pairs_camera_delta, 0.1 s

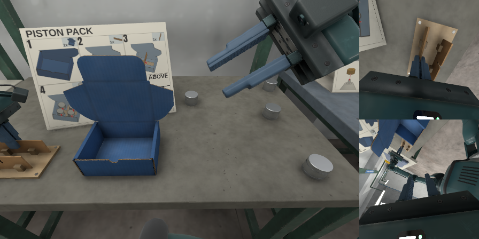R 56 -55 206, -85 48 24, 46 88 -12, 30. L -428 61 430, 0 77 64, 2 64 -77, 2. Base. Head -7 40. Camera 1192, 0 -76 -65

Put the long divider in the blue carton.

R: position x=+0 y=+0 z=+0 | L: position x=+0 y=-3 z=-3 grip=-2 | base forward=+0 left=+0 turn_left=+0.0 | head pan=+0.1 tilt=+0.0
